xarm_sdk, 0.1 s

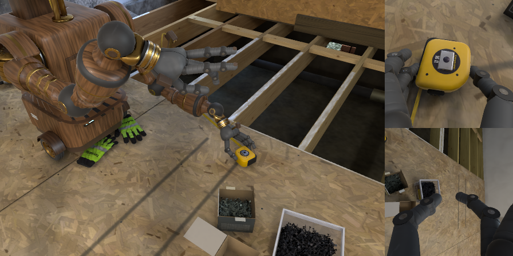R 803 -109 641, 57 61 -54, 63 10 77, 22, tips 0 -21 145, 23 102 129, 0 19 147, -23 102 129. L 713 317 36, 77 -20 -60, -25 -97 0, 75, tips 0 41 146, 23 -65 147, 0 -51 147, -23 -65 147. Camera 1150 -630 1015, -47 62 -63, 80 60 -1
right.set_servo_cartesian([802.6, -108.8, 641.2, 125.2, -19.4, 123.9])
right.set_gripper_position(148)
right.move_thumb(0.0, -20.9, 144.6)
right.move_index(23.0, 102.4, 129.3)
right.move_middle(0.0, 18.7, 146.6)
right.move_ring(-23.0, 102.3, 129.2)
left.set_servo_cartesian([712.8, 317.2, 36.4, -179.8, -52.9, -14.7])
left.set_gripper_position(503)
left.move_thumb(0.0, 41.0, 146.3)
left.move_index(23.0, -65.4, 146.9)
left.move_middle(0.0, -51.3, 146.5)
left.move_ring(-23.0, -65.4, 147.0)

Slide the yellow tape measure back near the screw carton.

right.set_servo_cartesian([802.5, -108.9, 641.3, 125.2, -19.3, 123.9])
right.set_gripper_position(151)
right.move_thumb(0.0, -20.8, 144.7)
right.move_index(23.0, 103.1, 129.4)
right.move_middle(0.0, 18.1, 146.2)
right.move_ring(-23.0, 102.6, 128.9)
left.set_servo_cartesian([719.7, 315.8, 38.4, -179.8, -53.0, -14.7])
left.set_gripper_position(402)
left.move_thumb(0.0, 24.4, 144.1)
left.move_index(23.0, -65.6, 146.9)
left.move_middle(0.0, -25.9, 145.5)
left.move_ring(-23.0, -66.3, 146.9)
